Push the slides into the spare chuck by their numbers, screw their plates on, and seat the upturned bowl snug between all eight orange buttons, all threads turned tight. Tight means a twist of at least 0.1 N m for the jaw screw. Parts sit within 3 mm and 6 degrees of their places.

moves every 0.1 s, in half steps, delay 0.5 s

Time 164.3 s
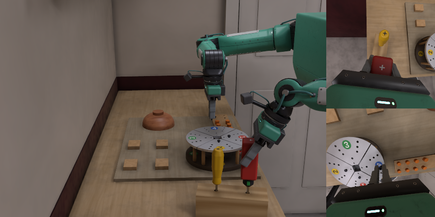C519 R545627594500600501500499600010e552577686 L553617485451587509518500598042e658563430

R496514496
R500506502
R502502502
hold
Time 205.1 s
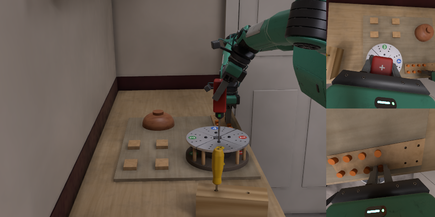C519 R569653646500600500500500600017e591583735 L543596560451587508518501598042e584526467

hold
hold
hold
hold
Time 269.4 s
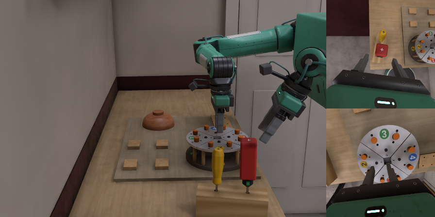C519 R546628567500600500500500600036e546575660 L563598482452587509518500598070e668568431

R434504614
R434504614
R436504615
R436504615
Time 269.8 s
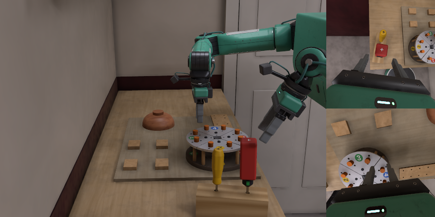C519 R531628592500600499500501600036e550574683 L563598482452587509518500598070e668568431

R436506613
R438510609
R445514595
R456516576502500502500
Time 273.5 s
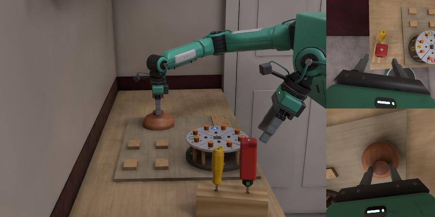C519 R494643654500600500500500600047e566577713 L563598482452587509518500598070e668569431

R559442411
R567458400
R569470394
R569476394
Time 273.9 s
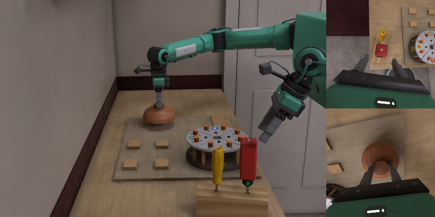C519 R496632651500600500500500600047e565573713 L563598483452587509518500598070e668569431

R571478396e469488448
R571480396498500500500
R571480394
R571482394
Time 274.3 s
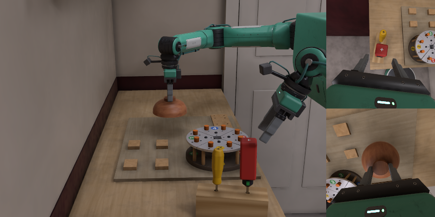C519 R509620631500600501500499600047e562569709 L563598482452587509518500598070e668569431

R569484394
R569486396
R565490402
R558498417
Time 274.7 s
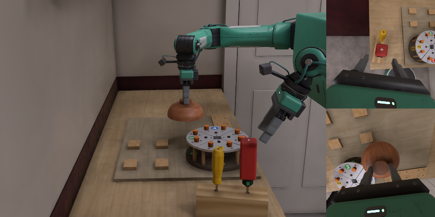C519 R524616607500600500500500600047e555567697 L563598482452587509518500598070e668569431

R547506433
R530514458
R515518481
R508514496
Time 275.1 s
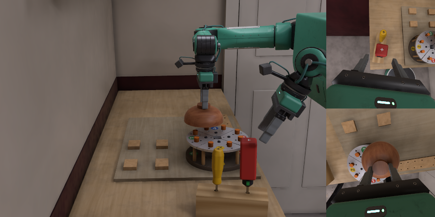C519 R537613586500600501500499600047e548566678 L563598482452587509518500598070e668568431

R504506502
R502502502
hold
hold
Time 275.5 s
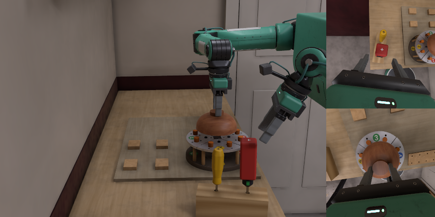C519 R547615571499600500500500600047e546567663 L563598482452587509518500598070e668568431

hold
hold
hold
hold
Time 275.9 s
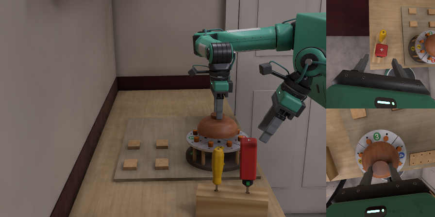C519 R548617570500600500500500600047e546568663 L563598482452587509518500598070e668568431

R502504504
R504512506
R504514504
R502510502
R502510502
R502512502
R502512504
R502512504
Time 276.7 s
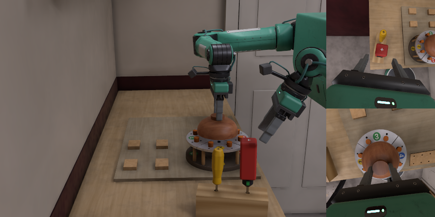C519 R548619570500600500500500600047e546569663 L563598482452587509518500598070e668568431

hold
R502500502
hold
hold
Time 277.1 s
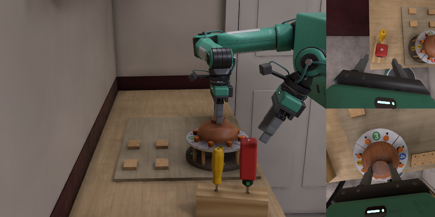C519 R548622570500600500500500600047e546571663 L563598482452587509518500598070e668568431

R502500502500500500517
hold
hold
hold
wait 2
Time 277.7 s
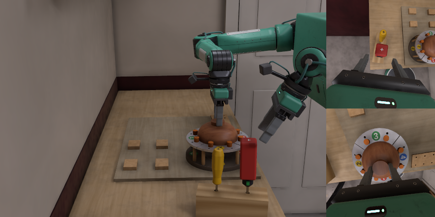C519 R548623570500600500500500600047e546572663 L563598482452587509518500598070e668568431

R502478502
R502454506
R504432532
R505422564
R509430598
R510446620
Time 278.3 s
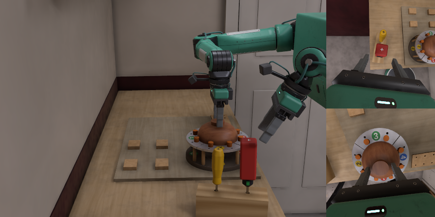C519 R548624570500600500500500600064e546572663 L563598482452587509518500598070e668568431

R510458620
R509470604
R506484574
R505496550
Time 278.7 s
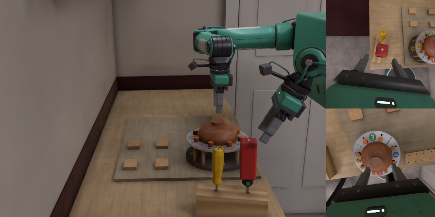C519 R548610577499600500500500600064e546565670 L563598482452587509518500598070e668568431

R503502526
R503504510
R502504504
hold
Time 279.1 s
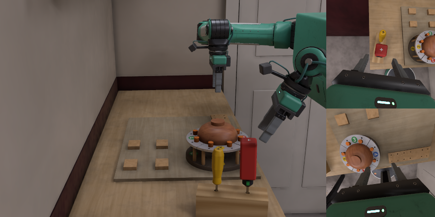C519 R550601602499600500500500600064e553561693 L563598483452587509518500598070e668568431

hold
hold
hold
hold
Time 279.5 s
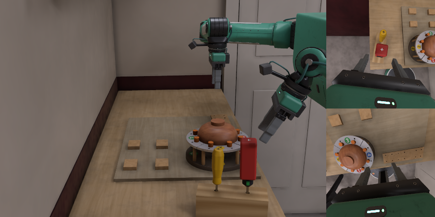C519 R550601608500600500500500600064e556562699 L563598482452587509518500598070e668569431

hold
hold
hold
hold
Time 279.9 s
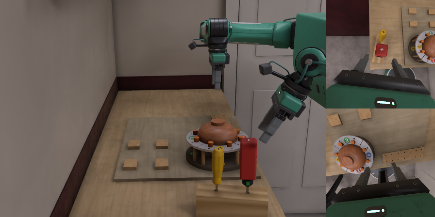C519 R550601608500600500500500600064e556562699 L563598482452587509518500598070e668568431

hold
hold
hold
hold
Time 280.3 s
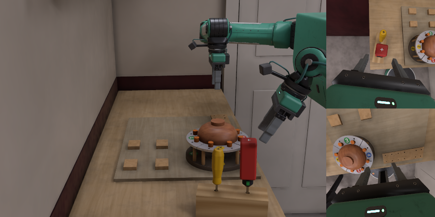C519 R550601608500600500500500600064e556562699 L563598482452587509518500598070e668568431

done
